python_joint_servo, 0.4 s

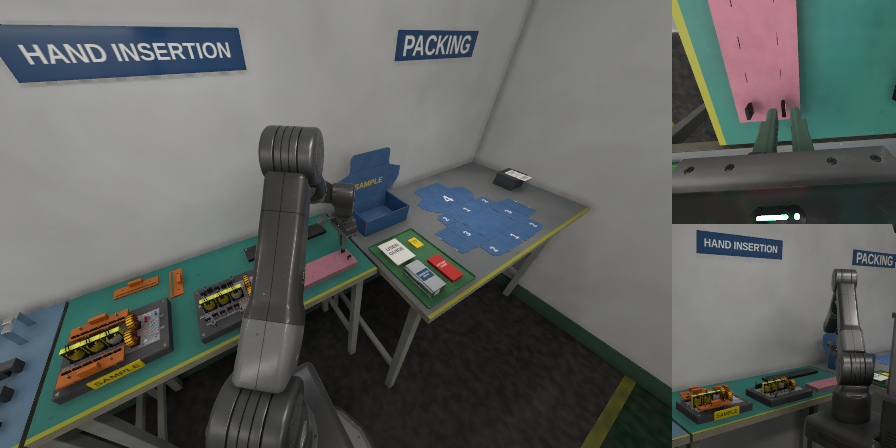R joints 40 52 71 0 57 -129, 465 -423 67, 0 0 -100, 100 -1 0, 13. Torso joints 447. Base. Camera -95 -47 701, 67 -41 -62, -52 -85 0
arm.servo_j([0.697, 0.907, 1.247, 0.003, 0.989, -2.260])
arm.gripper.move(0.013)
torso.move(0.447)
base.move(0.000, 0.000, 0.000)

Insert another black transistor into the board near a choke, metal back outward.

arm.servo_j([0.698, 0.932, 1.252, 0.003, 0.960, -2.261])
